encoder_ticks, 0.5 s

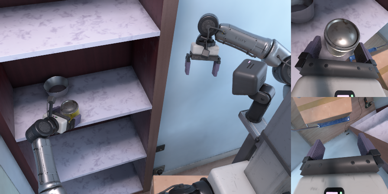R joints 140 1 -111 60 -17 107 -104, 428 51 264, -35 11 -93, 29 96 1, 94. L joints 37 84 -23 81 133 -59 125, 527 571 31, 70 -58 -42, -64 -77 0, 94. Torso joints 389. Base. Camera -239 495 915, 65 -23 -73, -27 -96 5
3643,2061,781,2732,1859,3263,869,94,2473,3004,1782,2975,3556,1378,3473,94,389,0,0,2048

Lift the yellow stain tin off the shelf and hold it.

3580,2080,807,2925,2116,2915,1119,94,2502,2969,1774,2978,3511,1381,3500,54,390,0,0,2048
